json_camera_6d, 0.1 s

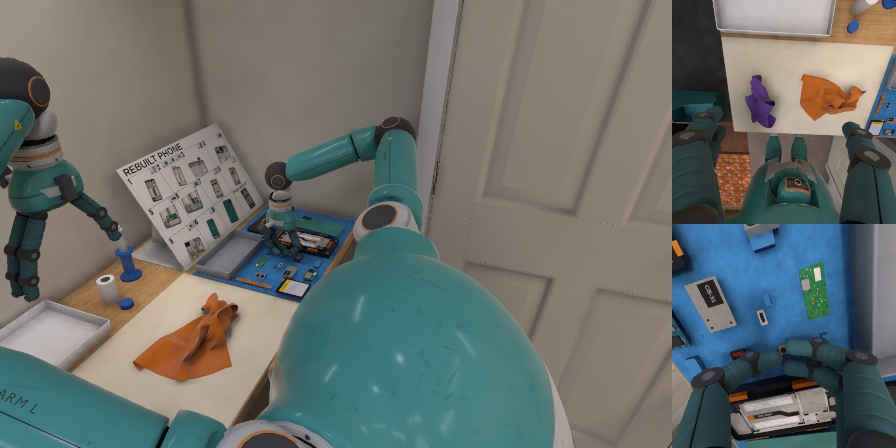R -145 83 1150, -2 86 50, -85 -28 45, 1, tips 0 -10 130, 12 10 131, -12 7 130. L -378 48 597, -2 86 51, 34 -47 81, 126, tips 0 75 145, 12 -74 147, -12 -74 147. Base. Camera 664, 2 -86 -50
{"right": {"position": [-0.145, 0.083, 1.150], "rotation": [-0.534, 0.416, -0.736, -0.845, -0.281, 0.454], "gripper": 0.001, "thumb": [0.000, -0.010, 0.130], "index": [0.012, 0.010, 0.131], "middle": [-0.012, 0.007, 0.130]}, "left": {"position": [-0.378, 0.048, 0.597], "rotation": [-0.939, -0.189, 0.286, 0.342, -0.470, 0.814], "gripper": 0.126, "thumb": [0.000, 0.075, 0.145], "index": [0.012, -0.074, 0.147], "middle": [-0.012, -0.074, 0.147]}, "base": [0.000, 0.000, 0.000]}

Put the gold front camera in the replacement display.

{"right": {"position": [-0.145, 0.082, 1.149], "rotation": [-0.534, 0.416, -0.736, -0.845, -0.281, 0.454], "gripper": 0.000, "thumb": [0.000, -0.008, 0.128], "index": [0.012, 0.007, 0.129], "middle": [-0.012, 0.007, 0.130]}, "left": {"position": [-0.378, 0.048, 0.597], "rotation": [-0.939, -0.189, 0.286, 0.342, -0.470, 0.814], "gripper": 0.126, "thumb": [0.000, 0.075, 0.145], "index": [0.012, -0.074, 0.147], "middle": [-0.012, -0.074, 0.147]}, "base": [0.000, 0.000, 0.000]}
